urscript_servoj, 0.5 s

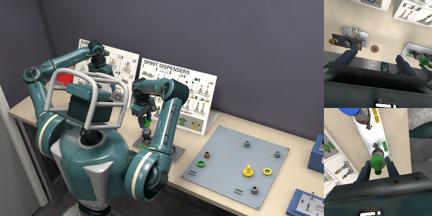R joints 125 -6 -125 84 -45 63 164, 424 70 1021, -1 0 -100, -99 12 1, 41. L joints 122 57 -108 92 -73 99 -147, 467 333 1121, 0 0 -100, 0 -100 0, 110. Torso joints 409. Base. Camera -631 -781 2175, 64 45 -62, 53 -85 -7
servoj([2.1853, -0.1117, -2.1753, 1.4591, -0.7857, 1.1033, 2.8662]) # right
rq_move(160) # right
servoj([2.1265, 0.9986, -1.8776, 1.6009, -1.2725, 1.7283, -2.5599]) # left
rq_move(0) # left
set_torso([0.409])
set_base([0.000, 0.000, 0.0000])

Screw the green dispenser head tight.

servoj([2.1704, -0.1006, -2.1572, 1.4581, -0.8108, 1.1170, 2.7659]) # right
rq_move(132) # right
